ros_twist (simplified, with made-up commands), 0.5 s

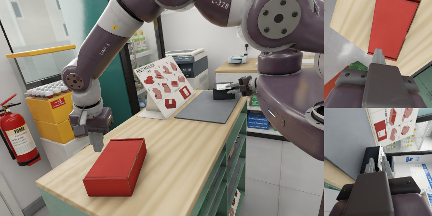R 189 -525 83, 82 -52 -25, 21 -14 97, 23. L 618 125 149, 18 -19 -97, -98 -10 -16, 0. Base. Camera 304 557 432, 23 -90 -37, -97 -19 -14

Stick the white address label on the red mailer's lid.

right_twist: {linear: {x: 0.000, y: -0.001, z: 0.000}, angular: {x: 0.00, y: 0.00, z: 0.00}}
right_gripper: {position: 0.000}
left_twist: {linear: {x: -0.001, y: 0.001, z: 0.001}, angular: {x: 0.00, y: 0.00, z: 0.00}}
left_gripper: {position: 0.000}
cmd_vel: {linear: {x: 0.000, y: 0.000}, angular: {z: 0.000}}
